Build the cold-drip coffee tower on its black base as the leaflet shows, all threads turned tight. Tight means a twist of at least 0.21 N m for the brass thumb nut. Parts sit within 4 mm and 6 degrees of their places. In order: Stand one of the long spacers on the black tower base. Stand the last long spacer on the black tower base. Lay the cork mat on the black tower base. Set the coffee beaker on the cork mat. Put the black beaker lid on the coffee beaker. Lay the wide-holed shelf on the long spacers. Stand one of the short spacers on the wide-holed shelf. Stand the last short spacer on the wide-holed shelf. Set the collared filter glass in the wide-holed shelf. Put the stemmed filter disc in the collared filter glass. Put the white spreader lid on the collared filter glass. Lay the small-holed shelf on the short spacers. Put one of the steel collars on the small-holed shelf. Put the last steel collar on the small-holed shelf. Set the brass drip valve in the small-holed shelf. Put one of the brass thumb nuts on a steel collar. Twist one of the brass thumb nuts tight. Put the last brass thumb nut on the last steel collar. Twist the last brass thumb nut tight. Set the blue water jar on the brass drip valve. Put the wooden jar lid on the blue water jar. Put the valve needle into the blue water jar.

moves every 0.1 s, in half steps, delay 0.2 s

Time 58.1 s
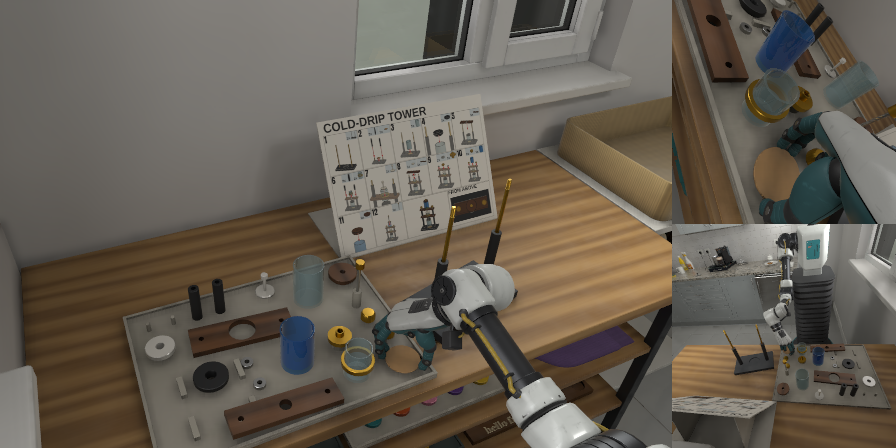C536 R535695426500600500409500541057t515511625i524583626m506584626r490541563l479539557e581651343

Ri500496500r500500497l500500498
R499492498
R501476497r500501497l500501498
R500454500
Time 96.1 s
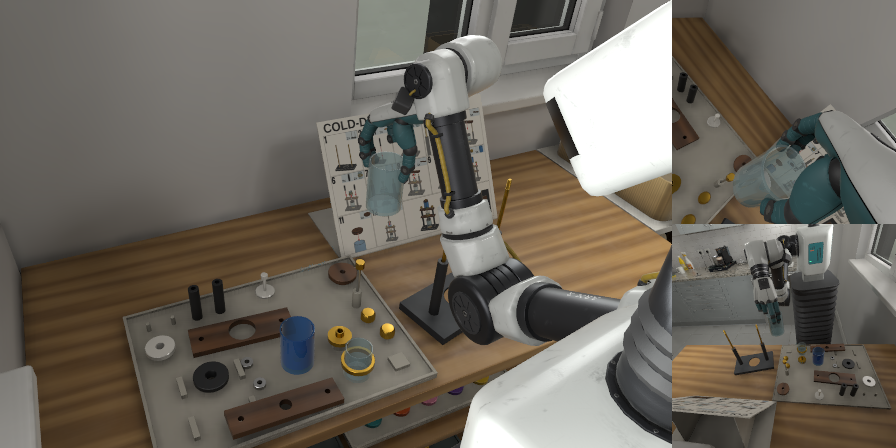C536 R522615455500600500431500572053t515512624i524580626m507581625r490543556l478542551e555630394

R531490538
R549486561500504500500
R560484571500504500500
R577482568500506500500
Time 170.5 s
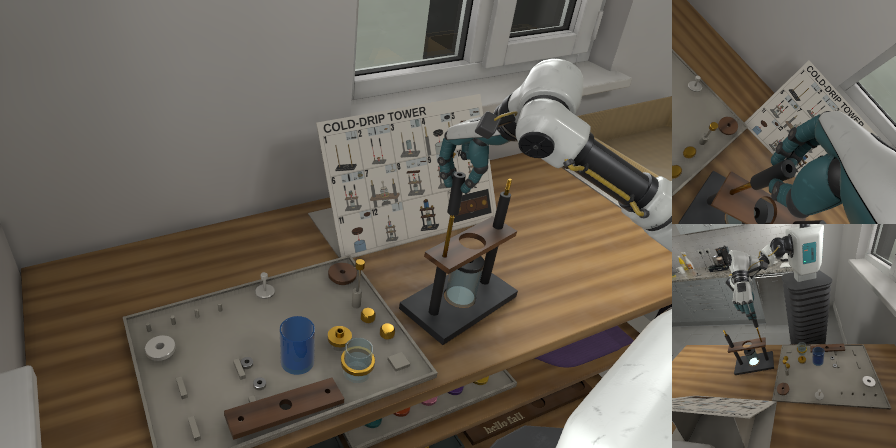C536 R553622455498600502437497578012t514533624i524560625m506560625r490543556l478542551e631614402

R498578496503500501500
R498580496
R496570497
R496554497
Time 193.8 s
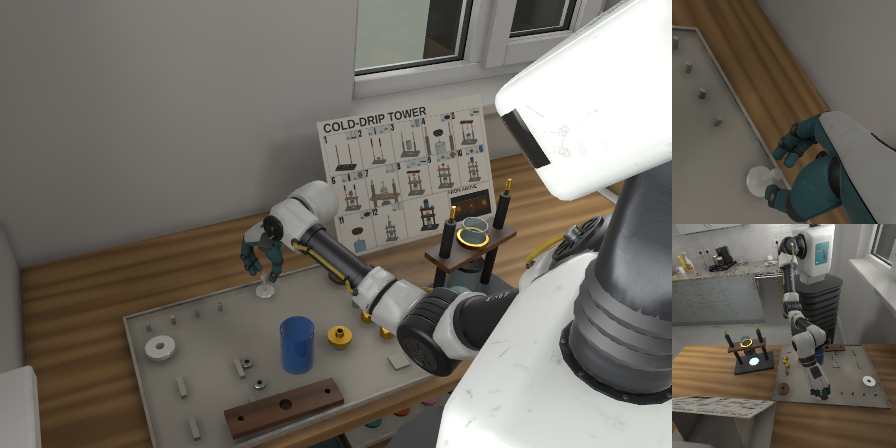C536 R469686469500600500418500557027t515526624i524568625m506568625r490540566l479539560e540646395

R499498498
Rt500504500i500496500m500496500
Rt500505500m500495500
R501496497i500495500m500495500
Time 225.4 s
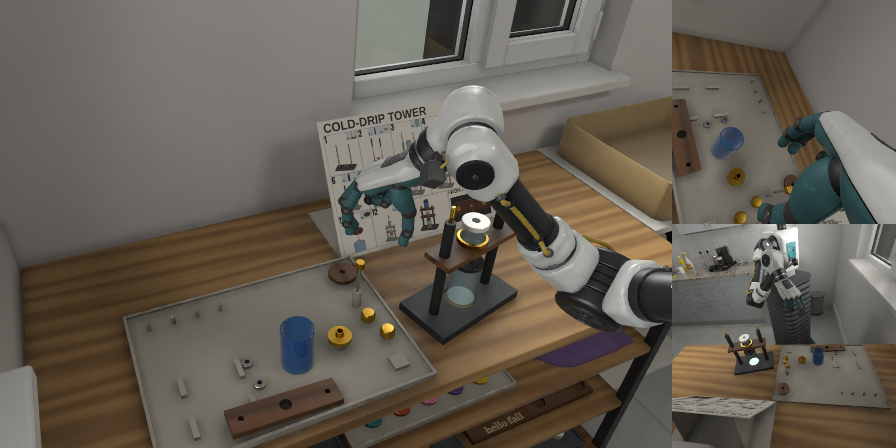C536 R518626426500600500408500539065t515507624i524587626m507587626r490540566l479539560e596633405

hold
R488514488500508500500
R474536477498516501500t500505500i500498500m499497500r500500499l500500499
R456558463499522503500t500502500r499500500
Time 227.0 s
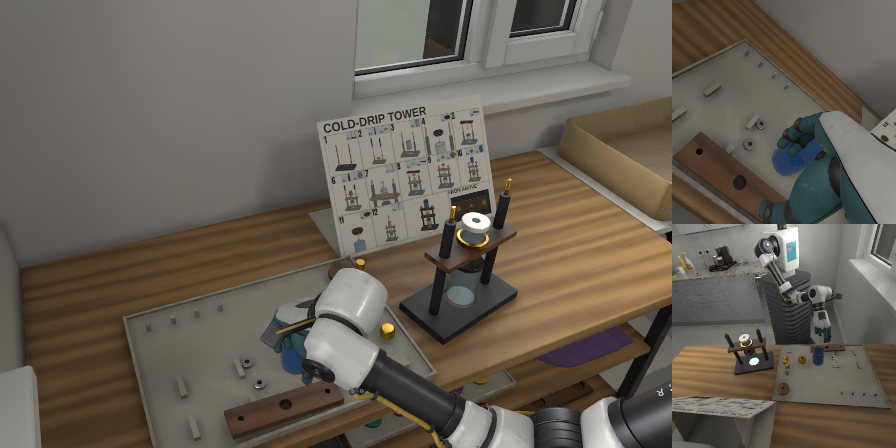C536 R487673401495600496449501586060t515510624i524584626m506584626r490540566l478539560e571651349

R497552495
R501528497
hold
hold
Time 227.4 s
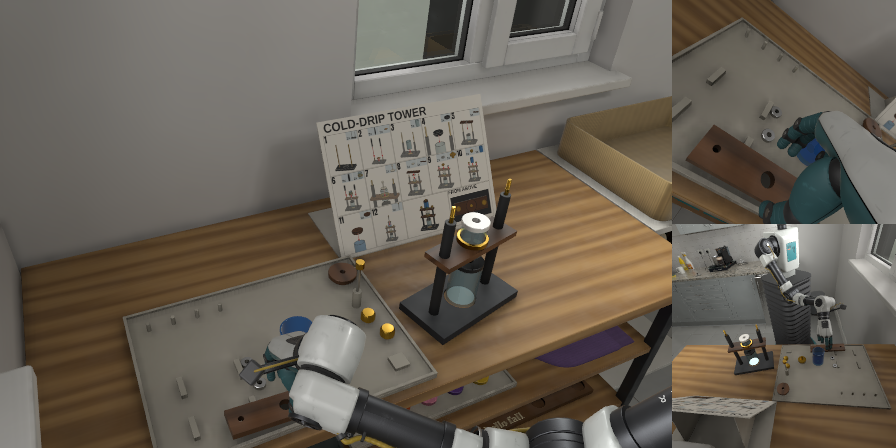C536 R484686399494600497457500590060t515510624i524584626m506584626r490540566l478539560e570651345

hold
hold
hold
R502496499
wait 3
R502498499
R502502499
R503508496
R503510496
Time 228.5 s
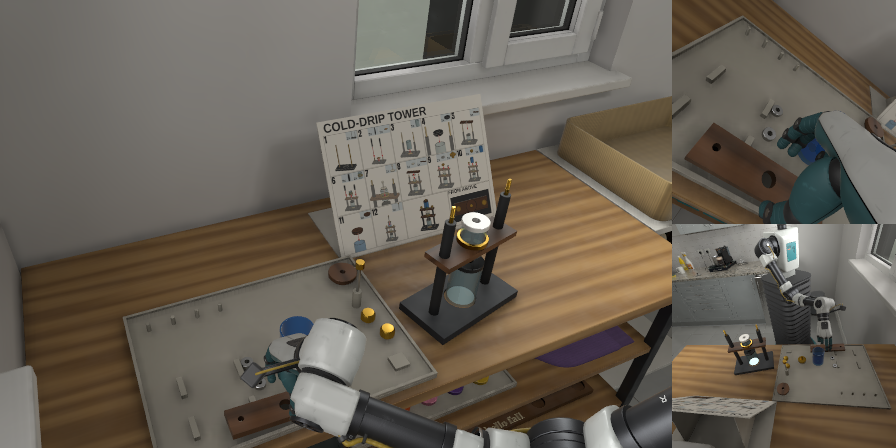C536 R485687400494600497457500590060t515510624i524584626m506584626r490540566l478539560e571651346

R501508497
R501508497
R501508497
R502508499
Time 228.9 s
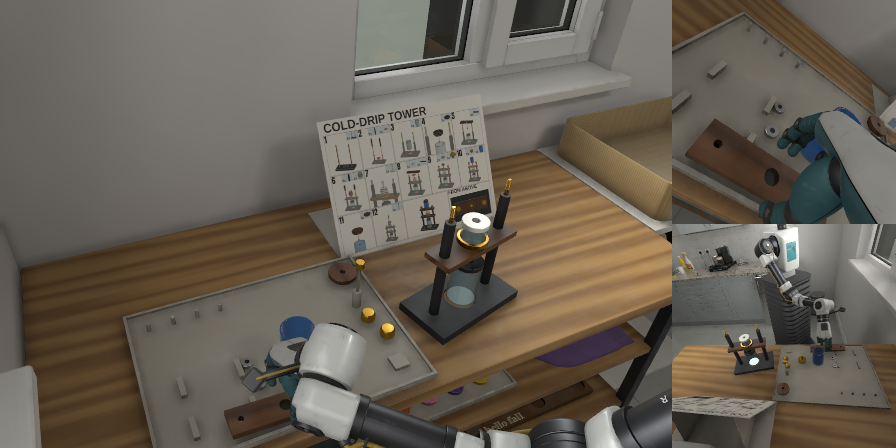C536 R485689399494600497457500590060t515510624i524584626m506584626r490540566l478539560e571651346

R502506499
R501506497
R501508497
R501508497
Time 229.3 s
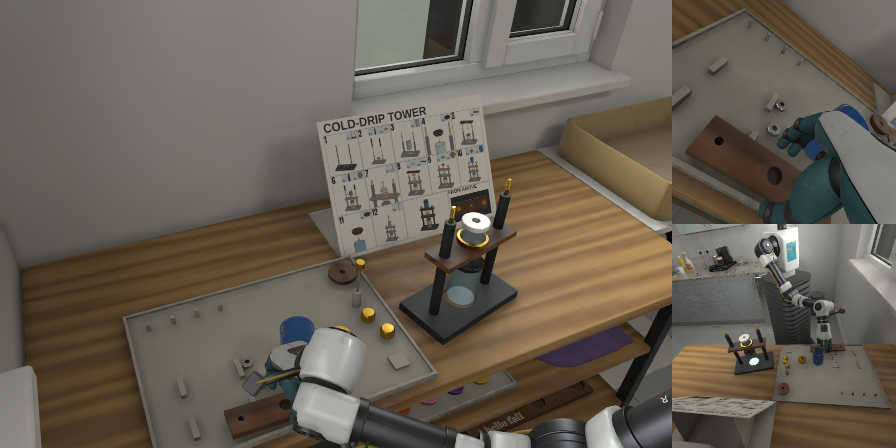C536 R485692400494600497457500590060t515510624i524584626m506584626r490540566l478539560e572652346

hold
R501500497
hold
Rt500512500i500489500m501488500
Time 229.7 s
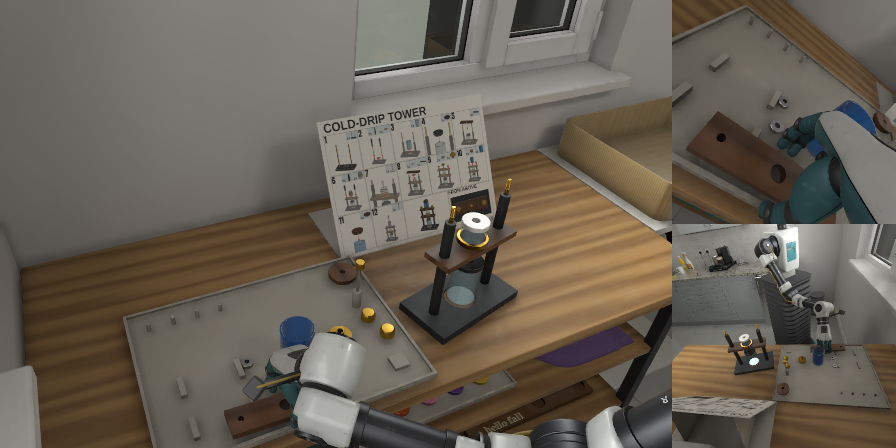C536 R485694399494600497457500590060t515510624i524584626m506584626r490540566l478539560e572652346

Ri500488500
Rt500511500i500488500m500489500
Rt500500499i500499499m500498499
Rt501510498i499496499m499495498r500500499l501500498
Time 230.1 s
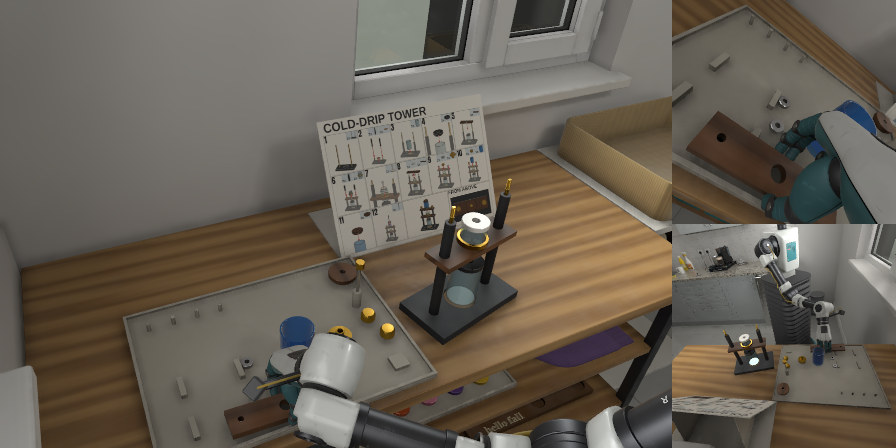C536 R485694399494600497457500590044t515516625i524576626m507576626r490540566l478539560e572652346

Rt502521495i499492498m499491496r500500497
Rt502528494i499489498m499488496l501501497
Rt501526494i499488498r500500497
Rt501526494i499487497m500486496r500500497l501500497
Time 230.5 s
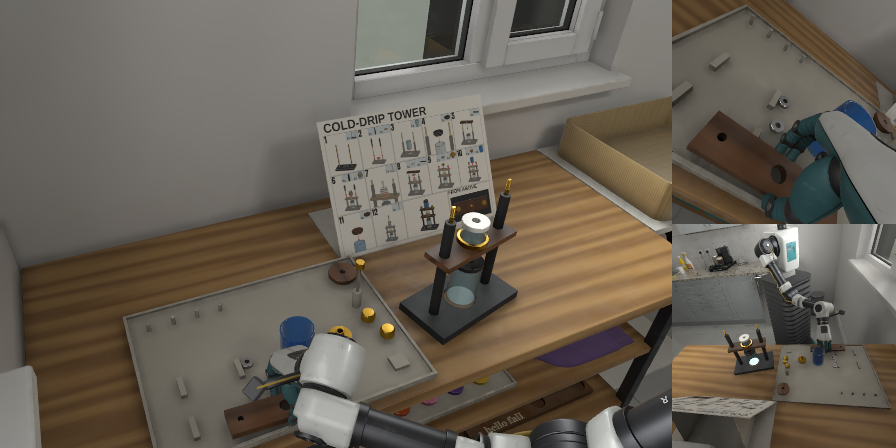C536 R485694399494600497457500590043t516517624i524575625m506575625r490540564l479539558e572652346

Rr500500497l500500498
Ri499487498r500500497l500500498
Rt502527494r500501497l500500498
hold
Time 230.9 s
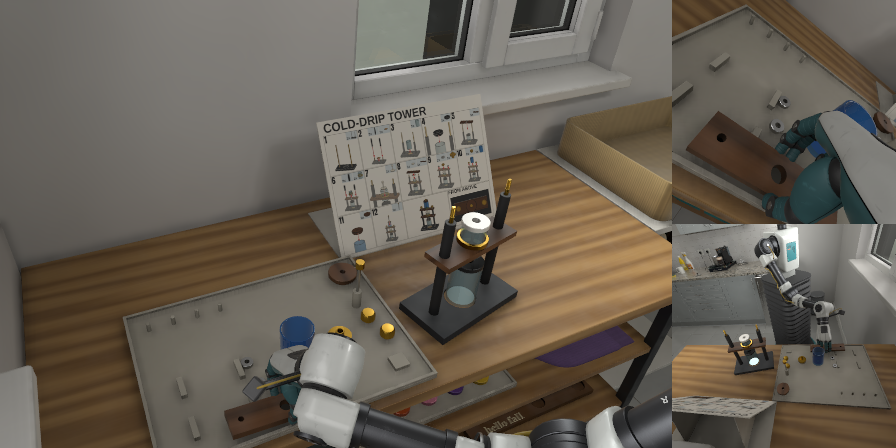C536 R485694399494600497457500590042t515517624i524574625m506575625r490540560l479539555e572652346

R502492499r500501498l500501498
R502478499
R502458499500498500500
R509432505500494500500r499501499l500501499
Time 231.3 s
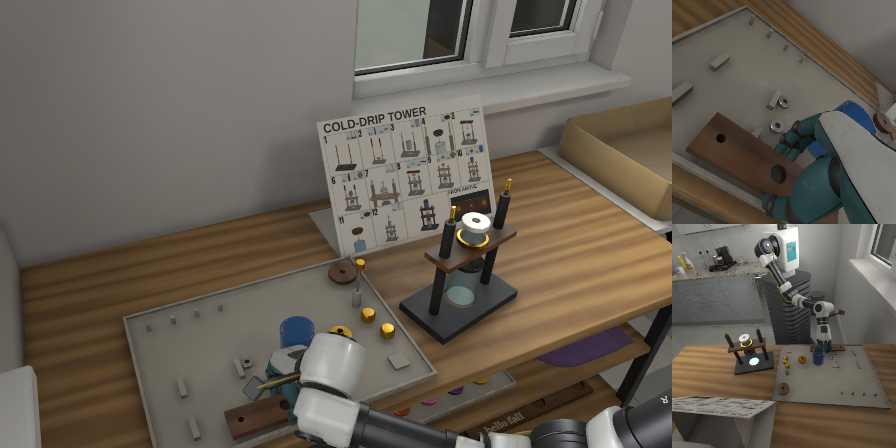C536 R485693399494600497457500590042t515517624i524575625m506575625r490541558l479540553e572652346

R521412512502488499500
R538402524502482499500
R550402531501480497500r500501499l500501499
R558404539503478496500
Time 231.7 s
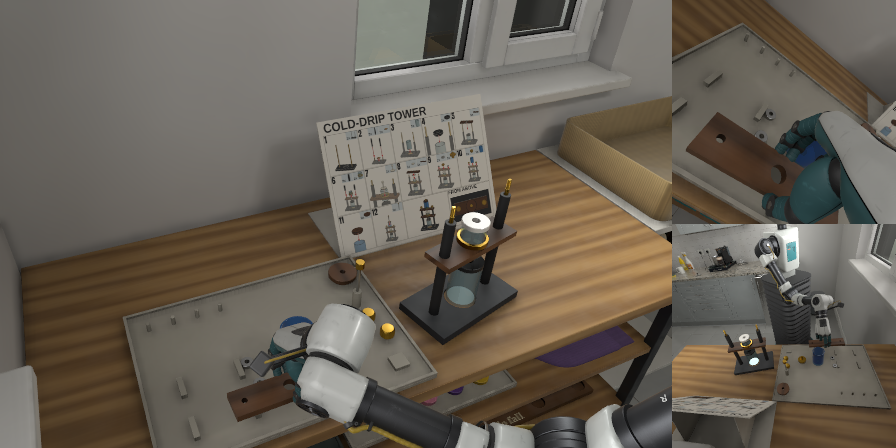C536 R487680401494600497452500588042t515517624i524575625m506575625r490542557l478541552e572652347

R561406540503478496500
R562406541503478496500
R563406543501480497500
R562406541501480497500
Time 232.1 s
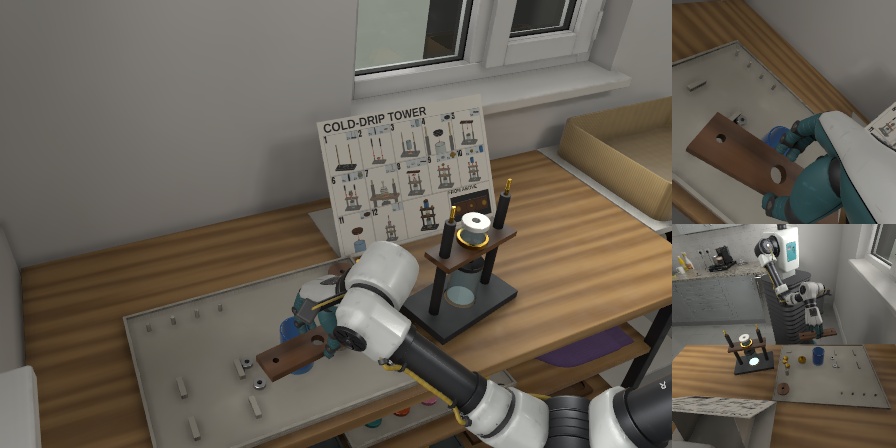C536 R498663409496600498440499580042t515517624i524575625m506575625r490543556l478542551e576653355

R564406541501478497500
R564406541503478496500
R564408541503480496500
R561410540501480497500
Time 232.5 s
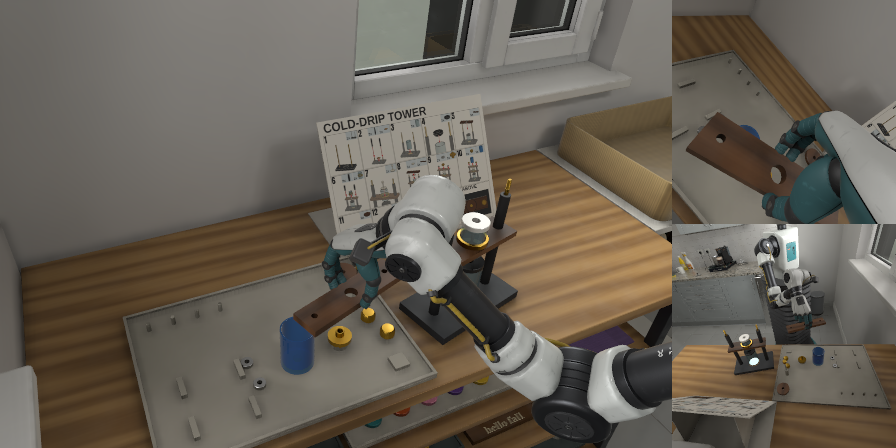C536 R511645418498600499429499570042t515517624i524575625m506575625r490543556l478542551e582651373

R556416538501482497500
R548430530499484498500
R534446521500488500500
R520466508
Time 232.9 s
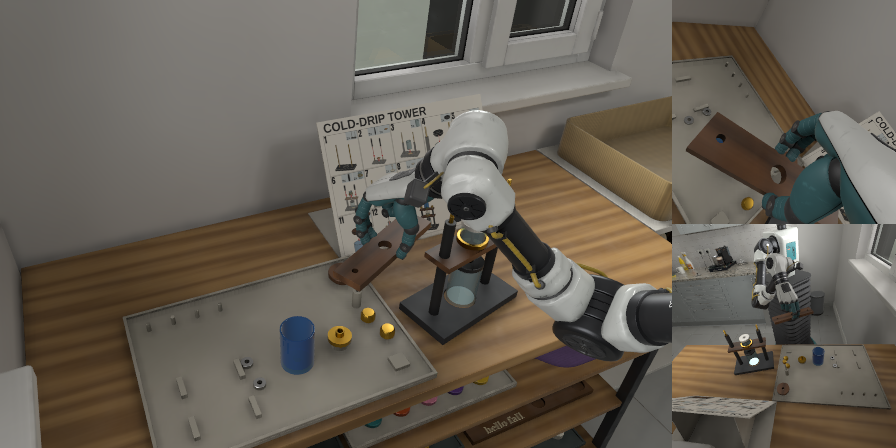C536 R522629426500600500420500561042t515517624i524575625m506575625r490543556l478542551e594640398

hold
hold
hold
hold
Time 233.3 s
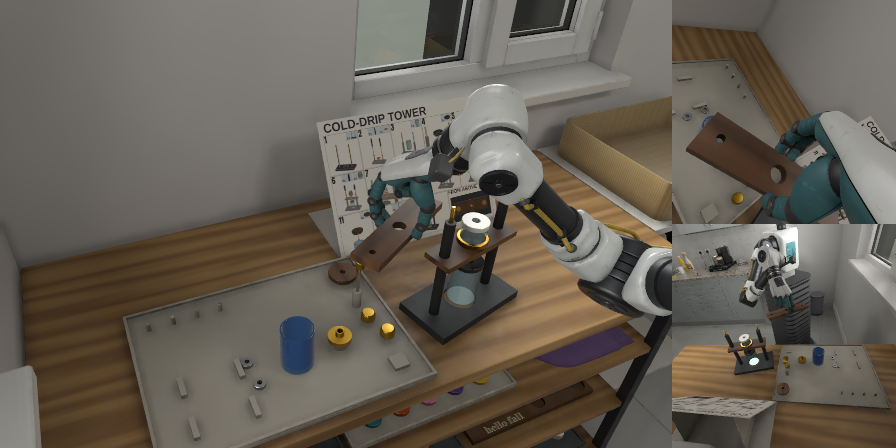C536 R526624428500600500418500557042t515517624i524575625m506575625r490543556l478542551e605630409

hold
B500499499
B502495490
B505487474
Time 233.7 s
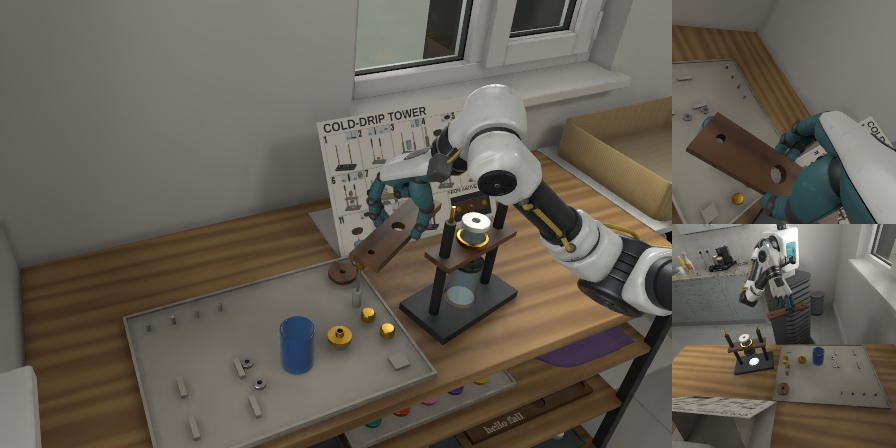C536 R526624428500600500418500557042t515517624i524575625m506575625r490543556l478542551e605630409

R501498502 B509478456
B511471444
B511467438
B511467438
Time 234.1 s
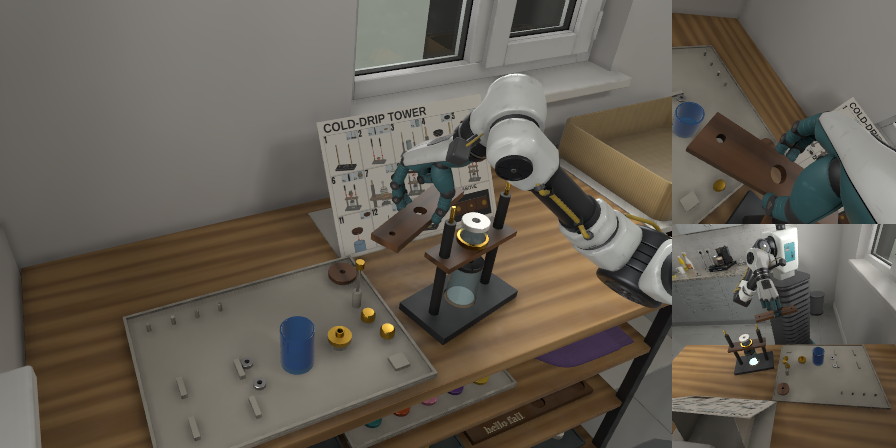C536 R538624442500600500424500565042t515517624i524575625m506575625r490543556l478542551e613629415

B510473447
B507480460
B504489478
hold
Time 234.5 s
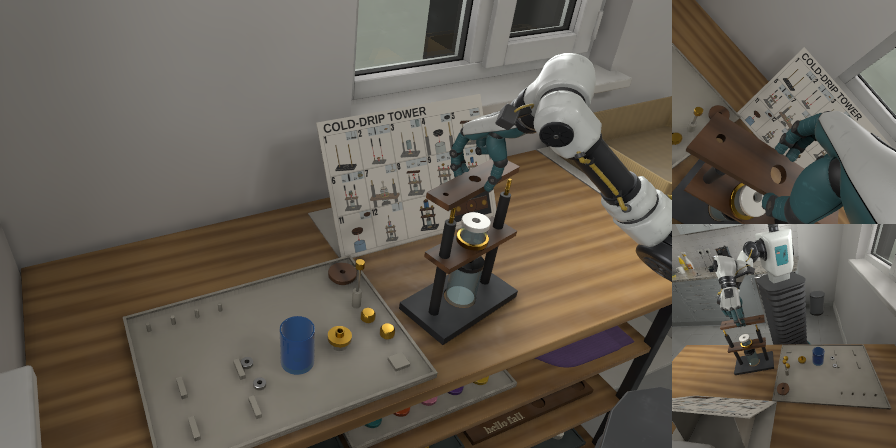C536 R564624466500600500436500577042t515517624i524575625m506575625r490543556l478542551e634629425

hold
hold
hold
hold
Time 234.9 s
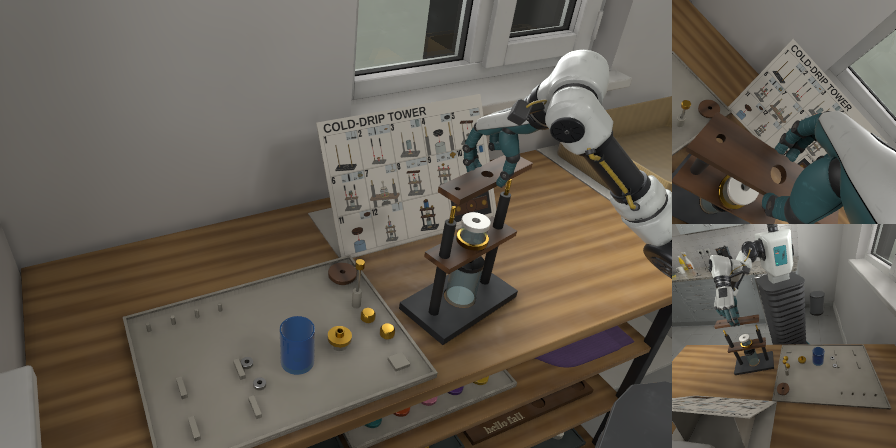C536 R567624467500600500438499578042t515517624i524575625m506575625r490543556l478542551e637630427

hold
hold
hold
hold
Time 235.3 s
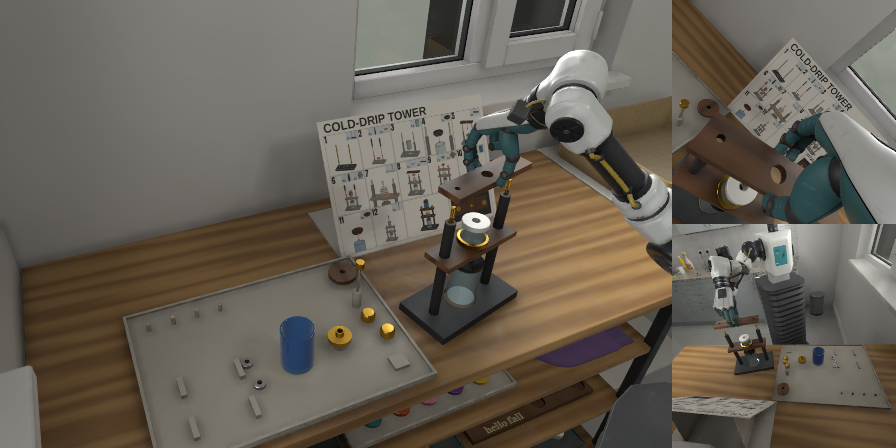C536 R567624468500600500438500578042t515517624i524575625m506575625r490543556l478542551e638629427

Ri498487497m500487497
hold
R499504498
R498514496496500502500
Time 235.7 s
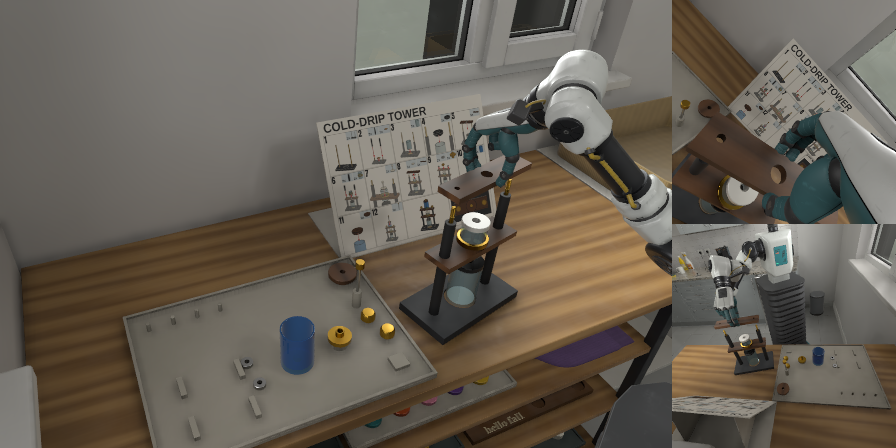C536 R567624468500600500438500578042t515517624i524575625m507575626r490543556l478542551e638630427

R497520495
R498520496
R498514496501500502500
hold
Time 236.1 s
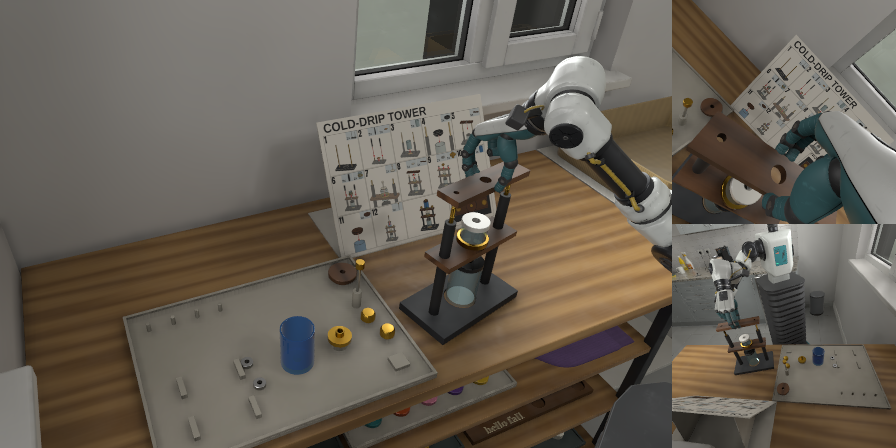C536 R567627468499600498438501578042t515517624i523575625m507575626r490543556l478542551e640630427

hold
hold
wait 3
R496496497
hold
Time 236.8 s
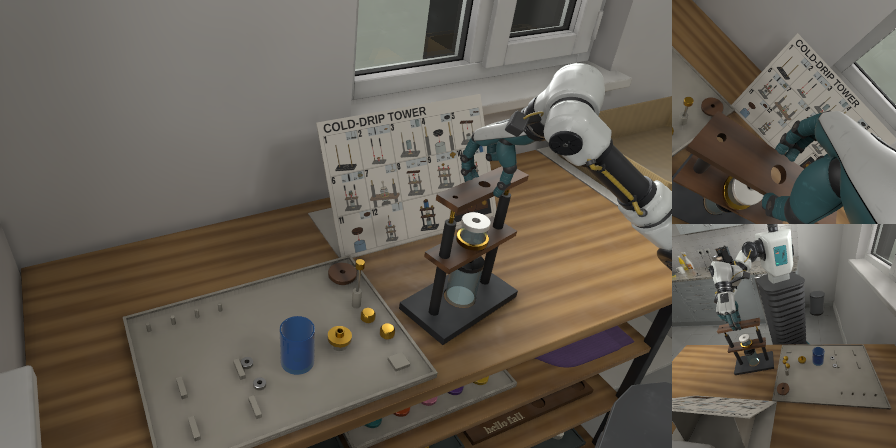C536 R567629467498600499438500578042t515517624i523575625m507575626r490543556l478542551e642630426

hold
hold
hold
R501500497503500496500
R501504497504500494500
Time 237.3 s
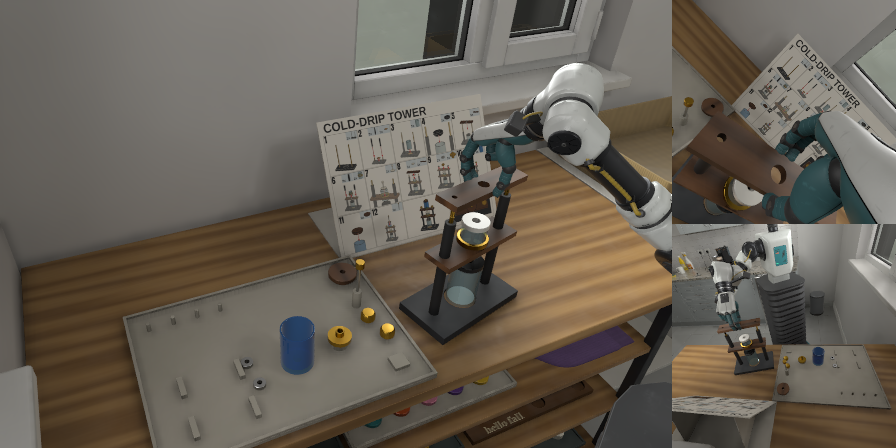C536 R567629467498600499438500578042t515517624i523575625m507575626r490543556l478542551e641631426

R498508496
R498508496
R498508496
R499508498
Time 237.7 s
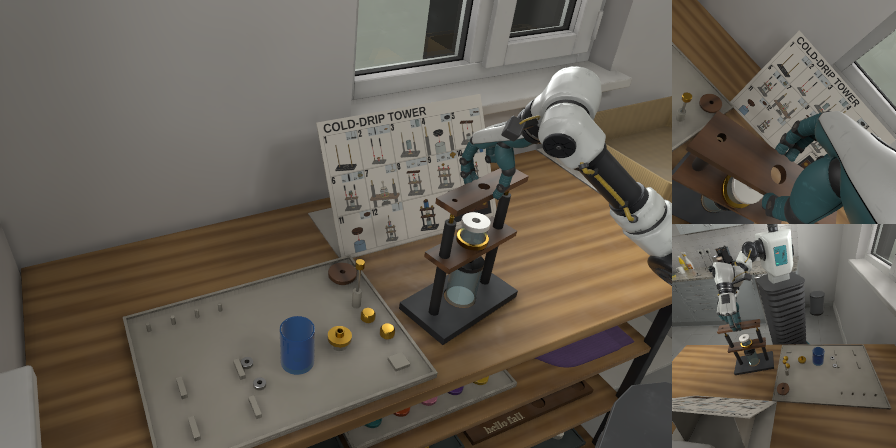C536 R567630468501600500438500578042t515517624i523575625m507575626r490543556l478542551e639633424

R499508498
R499506498
hold
R498498496
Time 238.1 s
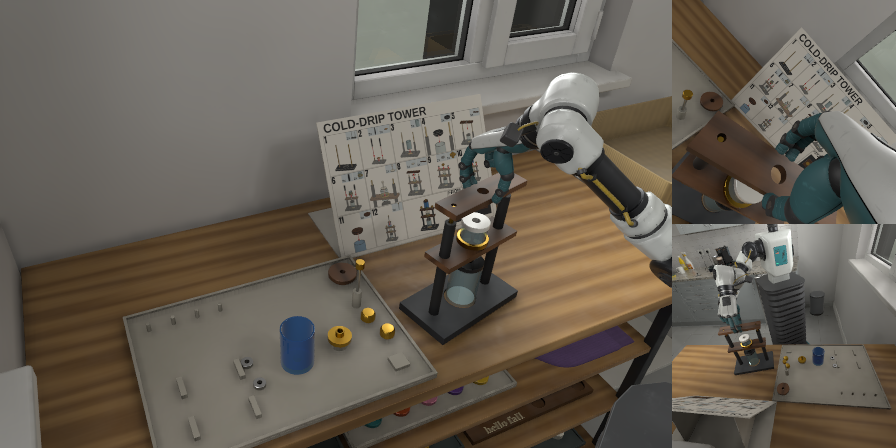C536 R567632468501600500438501578042t515517624i523575625m507575626r490543556l478542551e639634423

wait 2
R498498496
R498504496
R501512497503500501500
R501518497
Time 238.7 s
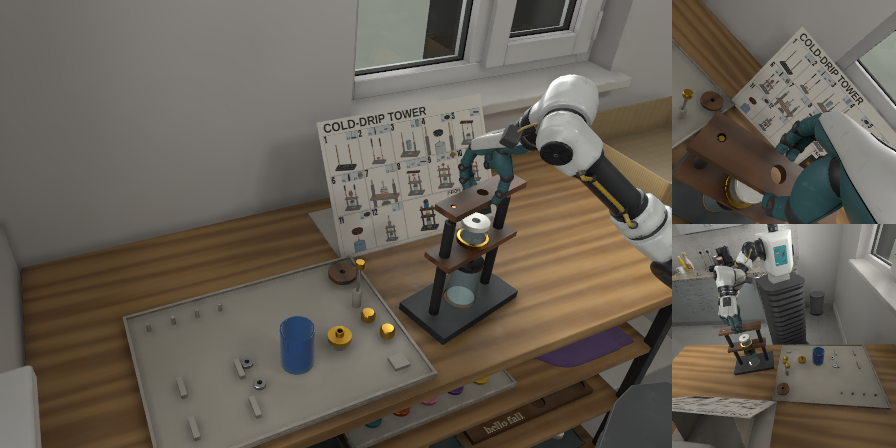C536 R567633468501600500438500578042t515517624i523575625m507575626r490543556l478542551e640634423

R501518497
R498514496
R498508496
R498504496
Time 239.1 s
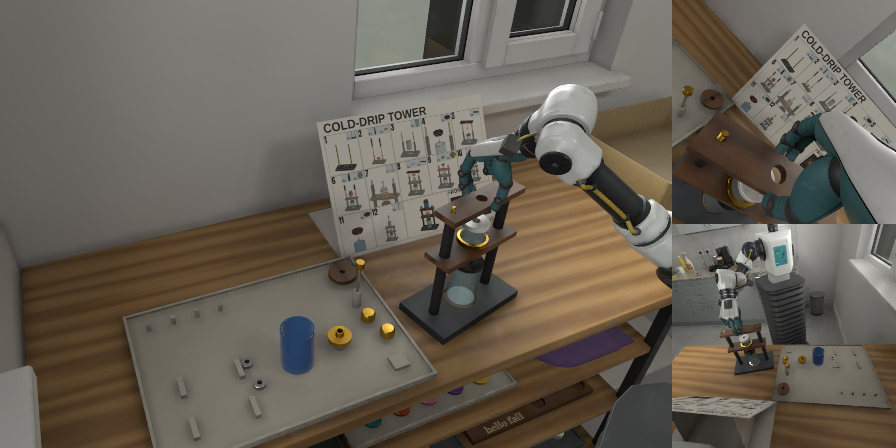C536 R567637468500600501438499578042t515517624i523575625m507575626r490543556l478542551e642635422

hold
hold
R499496498t501520496i499490498m499490497
Rt500507499i500497499m500496499
